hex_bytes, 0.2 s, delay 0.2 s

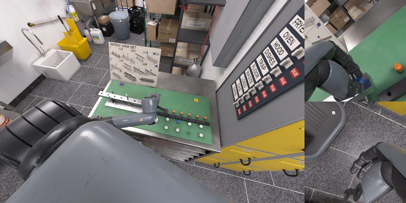R 274 918 -270, -40 63 -67, 31 78 54, 32, tips 17 23 124, 26 71 125, 6 71 124, -15 71 121. L 25 644 393, -1 100 8, -23 8 -97, 6, tips 16 -34 123, 24 -57 125, 6 -57 125, -13 -41 62. Base. Head 31 57. Camera 1619, 0 84 54, 100 0 0

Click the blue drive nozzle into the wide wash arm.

800800800800800800AD28008008008008008008008008008008008008118047648017FF80CE7F7F482B8068017D88028007DB80580080080F8028007FD800800
